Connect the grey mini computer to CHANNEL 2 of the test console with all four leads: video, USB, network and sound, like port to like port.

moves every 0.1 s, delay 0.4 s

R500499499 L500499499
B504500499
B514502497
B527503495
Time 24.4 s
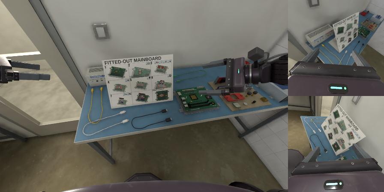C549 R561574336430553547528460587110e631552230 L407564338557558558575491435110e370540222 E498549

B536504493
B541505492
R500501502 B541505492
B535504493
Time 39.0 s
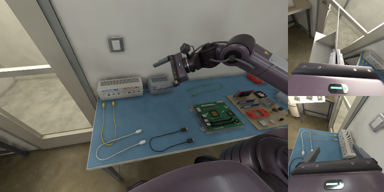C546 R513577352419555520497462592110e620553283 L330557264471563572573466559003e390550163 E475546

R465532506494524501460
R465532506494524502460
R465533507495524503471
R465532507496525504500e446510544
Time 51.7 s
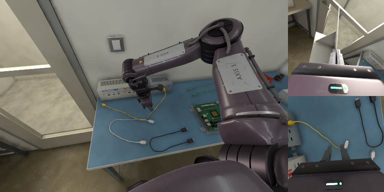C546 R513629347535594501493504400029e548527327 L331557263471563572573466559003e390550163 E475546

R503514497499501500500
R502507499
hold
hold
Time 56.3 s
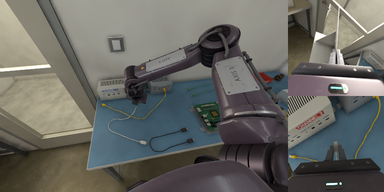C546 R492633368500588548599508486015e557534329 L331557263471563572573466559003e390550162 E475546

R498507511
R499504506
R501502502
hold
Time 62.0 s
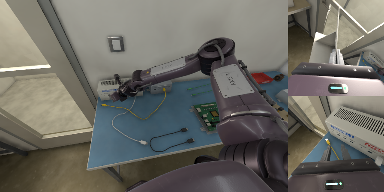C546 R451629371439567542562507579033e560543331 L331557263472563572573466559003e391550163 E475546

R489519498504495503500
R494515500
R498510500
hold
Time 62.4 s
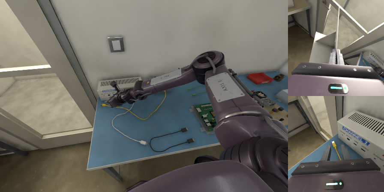C546 R443635369427556539548500588033e558554332 L331557263471563572573466559003e390550163 E475546

hold
hold
hold
hold
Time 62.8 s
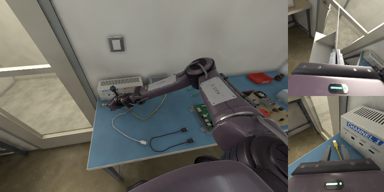C546 R441640369426555539546500589033e555558332 L331557263472563572573466559003e391550162 E475546

R492506504
R484513507
R485514506
R490511505
R494508503
R497506502
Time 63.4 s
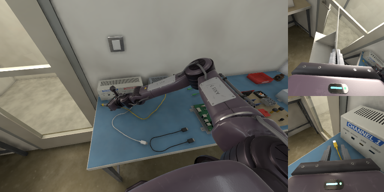C546 R438642371426555539546500589033e550560332 L331557263471563572573466559003e390550163 E475546

R499503501
hold
hold
R502499499500500500467
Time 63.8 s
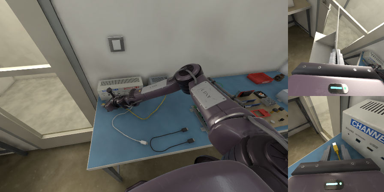C546 R434647373426555539546500589033e546564331 L331557263472563572573466559003e391550162 E475546

hold
hold
hold
hold
hold
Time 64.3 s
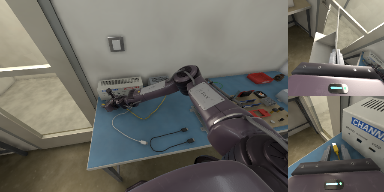C546 R433647373426555539546500589033e545564331 L331557263472563572573466559003e391550162 E475546

hold
hold
hold
hold
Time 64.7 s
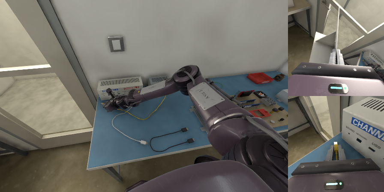C546 R433647373426555539546500589013e545564331 L331557263472563572573466559003e391550162 E475546

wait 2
R505493497
R509486494
R511478492500501500500
R512472490499504500500
R514468493499510499500
R517468498499515498500
R520472501498517498500e507483501
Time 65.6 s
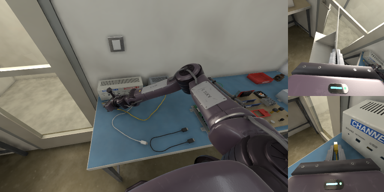C546 R436644371426555539546500589013e550560332 L331557263472563572573466559003e391550162 E475546

R523477502498517498500
R528482503499518498500
R532488503499518499500
R536494503500518500500
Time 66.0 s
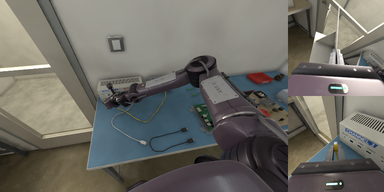C546 R442630369434557550560500580013e556553332 L331557263471563572573466559003e391550162 E475546

R539499503501518500500
R539503504501518500500
R536507507501518500500
R532512510501519500500e494513502
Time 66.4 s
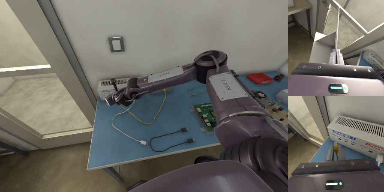C546 R454624370450559564579501561013e562551331 L331558263472563572573466559003e391550162 E475546

R529516514502518500500e491515501
R524517516503517501500
R521518517503515501500
R513516516
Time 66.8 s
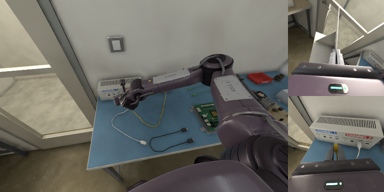C546 R469626372469558575592500538013e564555331 L330558263471563572573466559003e390550163 E475546

R504512514500503500500
R500507510
R500505506
hold
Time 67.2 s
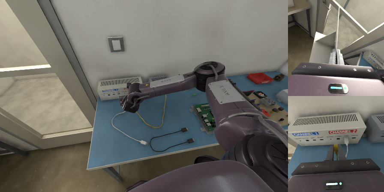C546 R479633379487555583599500516013e562561331 L331558263472563572573466559003e391550162 E475546

hold
R502499499
hold
hold
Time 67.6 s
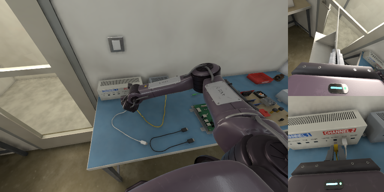C546 R479637384488555583599500514013e560562331 L331558263472563572573466559003e391550162 E475546

hold
R500500503502500501500
R499500507503500501500
R500499508
R500499507
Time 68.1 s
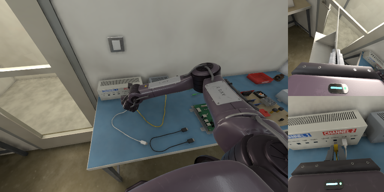C546 R479637384488555583599500515013e560561331 L331557263471563572573466559003e391550162 E475546

R500499508
R500499511
R499500513
R499500514
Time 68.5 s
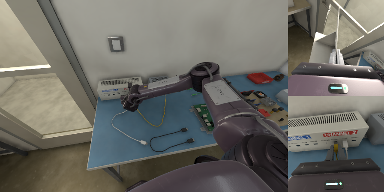C546 R478637386487553584599500515013e559561331 L331558263472563572573466559003e391550162 E475546

R500499513
R501499509501500501500
R501500506
R502499502
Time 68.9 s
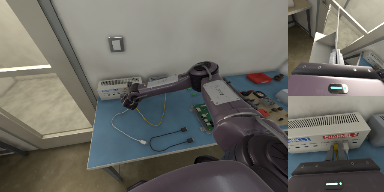C546 R477637390487553584599500515013e557561333 L330557264471563572573466559003e390550164 E475546

R502499500
R502499498
hold
hold
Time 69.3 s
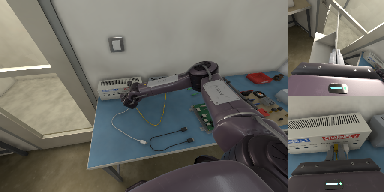C546 R478637390487553584599500515013e558560332 L330558264471563572573466559003e390550164 E475546

hold
R502499499500500500510
R502499499500500500507
hold
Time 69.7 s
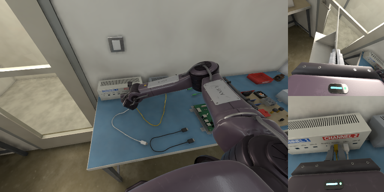C546 R478637389487553584599500515013e558560331 L331558263472563572573466559003e391550162 E475546

hold
R502498498
R502492494
R503485488500501500500
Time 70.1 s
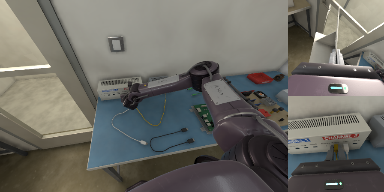C546 R478637389487553584599500515023e559560331 L331558263472563572573466559003e391550162 E475546

R505482481497504502500
R506482477493508505509e501516497
R508487475489514507500e489525497
R507494475487518509500e476515500
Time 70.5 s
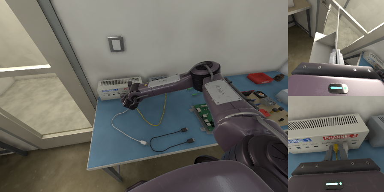C546 R478634386487553584599500515020e560560331 L331557263471563572573466559003e391550162 E475546

R505498479488517508500e468479505
R505498486491514505500e468454505
R507498489493513503500e472458503
R507499489494512503500e478471499
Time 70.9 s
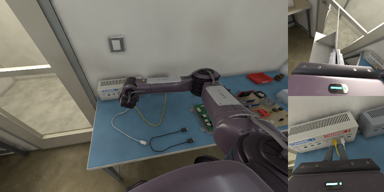C546 R480628376496564577599512496020e557567331 L330557263471563572573466559003e390550163 E475546

R506499485493513504500e479473497
R507499477490518506500e475465494
R509499468488524506500e471462490
R510498461488527505500e472466488
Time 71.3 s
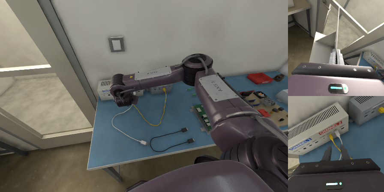C546 R482628370505572569595517475029e547551332 L331557263472563572573466559003e391550163 E475546

R511499457489528504500e476473488
R512500456490528503500e478479488
R512501456490528502500e479482487
R510502457491529501500e479484487
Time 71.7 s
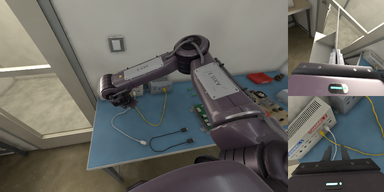C546 R485628357518583553580519443029e536536328 L331557263471563572573466559003e391550162 E475546

R509501459492529500500e480486487
R509501463493529498500e481488487
R508502466494529496500e482490487
R507502469494529495500e481493487
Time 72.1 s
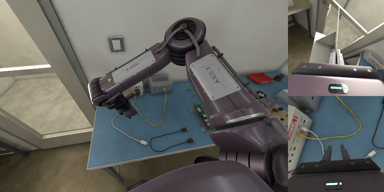C546 R489628339533589530547512413029e528527323 L331557263471563572573466559003e391550163 E475546

R507501470495528494500e482495488
R508502469496528492500e484501492
R508506470497526492500e488506496
R508514475498519494500e491514501
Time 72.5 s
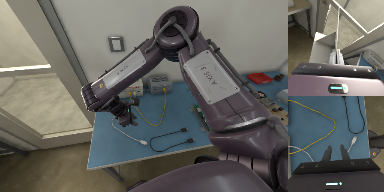C546 R492629324546589505505503400029e520522318 L331558264471563572573466559003e391550163 E475546

R508518483498511496500
R506517492499505498500
R505513497
hold
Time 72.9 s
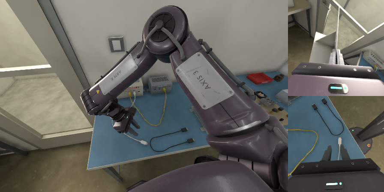C546 R495632312553583483469500405029e516524317 L331557264472563572573466559003e391550163 E475546

R502501499
hold
hold
hold
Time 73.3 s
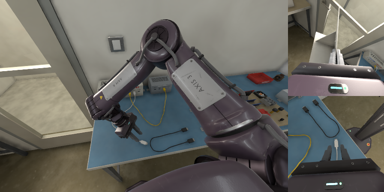C546 R496638309554582480464500407029e515528318 L331557264472563572573466559003e391550163 E475546

R507510497
R513519495
R514519495
R510515497
R507512497
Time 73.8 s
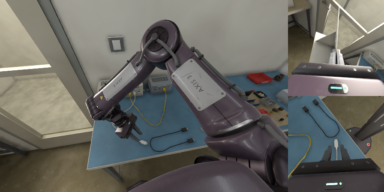C546 R497638309554582480464500407029e516529319 L331557264472563572573466559003e391550163 E475546

R505509498
hold
hold
R501500499500500500471
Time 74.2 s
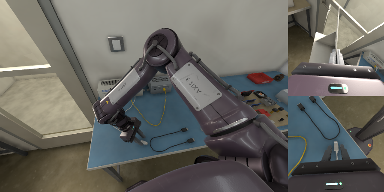C546 R501646307554582480464500407029e516534321 L331557264471563572573466559003e391550163 E475546

hold
hold
hold
hold
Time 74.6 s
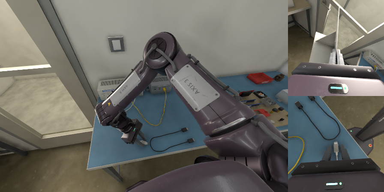C546 R502648307554582480464500407029e517535321 L331557264472563572573466559003e391550163 E475546

hold
hold
hold
hold
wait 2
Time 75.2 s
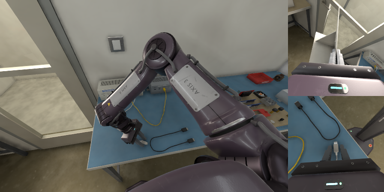C546 R502648307554582480464500407015e516535321 L331557264471563572573466559003e391550163 E475546

hold
R496498502
R491497503
R488492504e489495492
R489484505500499501500
R496471508499494504500
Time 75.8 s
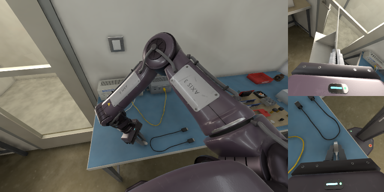C546 R501648308554582480464500407015e516535321 L331557264471563572573466559003e391550163 E475546

R505461510498488506500
R511455515498480509500
R514454519498474511500e530452488
R515458523498471510500e533455485
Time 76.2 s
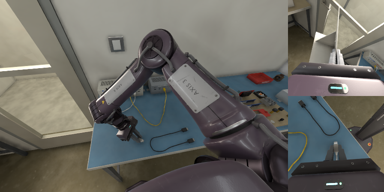C546 R497641310553583481468499405015e516530319 L331558264472563572573466559003e391550163 E475546

R516464526499470509500
R519471530500470508500e541477493
R522477535501470507500e545486497
R526485540502470506500e548495501
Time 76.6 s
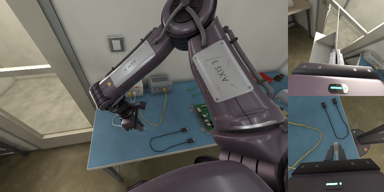C546 R501622319543590497505494400015e529510314 L331557264471563572573466559003e391550163 E475546

R529491543503469505500e551505505
R530498545504469503500e551512507
R529504545505469502500e551522508
R526510544506470501500e552532509
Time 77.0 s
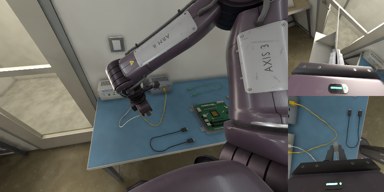C546 R511611334530594515549498413015e550502312 L331557264472563572573466559003e391550163 E475546

R524515543507470500500e551540508
R521520541509470499500e548545505
R519524539510471498500e545549500
R516528537510472498500e538549496
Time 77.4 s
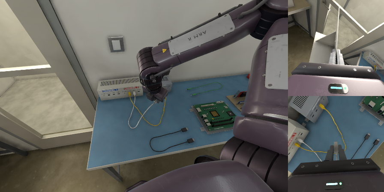C546 R523613353516593532583504445015e574512315 L330557263472563572573466559003e390550163 E475546

R514530536510474497500e534547492
R512528533511476497500e527540490
R511525530510480497500e518531492
R507519524506489498500e506521499
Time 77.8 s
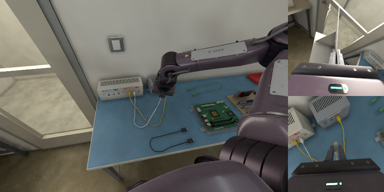C546 R531623370501588547599505487015e594532314 L330557263472563572573466559003e390550163 E475546

R502514518e496513506
R499509512501499500500e494507506
R498506507e495506505
Re497503503
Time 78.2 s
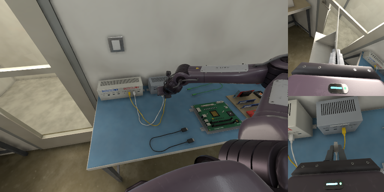C546 R535634384491582556599500515015e601546311 L330557263471563572573466559003e390550163 E475546

hold
hold
hold
hold
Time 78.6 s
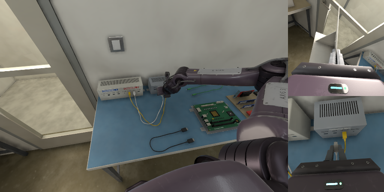C546 R534637387491582557599500516015e600548312 L330557263472563572573466559003e390550162 E475546

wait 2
R501500504
R500500509501500501500
R499500511e495504505
R499500511501500500500e495506504
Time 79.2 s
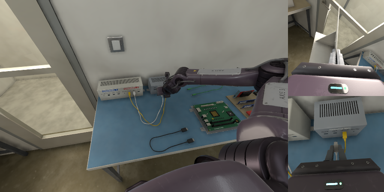C546 R534637387491582557599500516015e600548312 L330558263471563572573466559003e390550162 E475546

R499500510
R500500510501499500500
R500499509
R500499508501500501500
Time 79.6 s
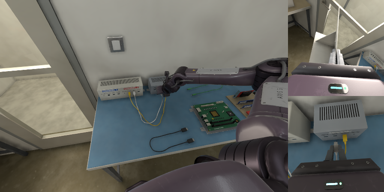C546 R534637391491581558599500516015e599549314 L330558263472563572573466559003e390550163 E475546

R499499508
R500500509
R499500512
R499500514
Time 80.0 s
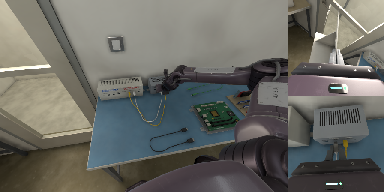C546 R533637396490581558599500517015e597549315 L330557263472563572573466559003e390550163 E475546

hold
hold
R501500505
R502499501
